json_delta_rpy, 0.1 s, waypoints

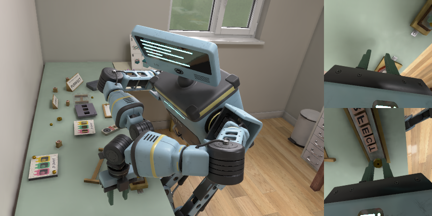R 385 108 58, 0 0 -100, -96 29 0, 23. L 521 229 105, 0 0 -100, -100 -4 0, 40. Base. Camera 754 797 803, -48 -73 -48, -86 49 10

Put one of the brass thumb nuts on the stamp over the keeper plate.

{"right": {"position": {"x": 0.0, "y": 0.0, "z": -4.6}, "rotation": {"roll": -0.6, "pitch": 0.2, "yaw": -0.3}, "grip": 0.17}, "left": {"position": {"x": -0.4, "y": -0.6, "z": 0.5}, "rotation": {"roll": 0.0, "pitch": -0.2, "yaw": -0.3}}, "base": {"forward": 0.1, "left": 0.1, "turn_left": 0.0}}
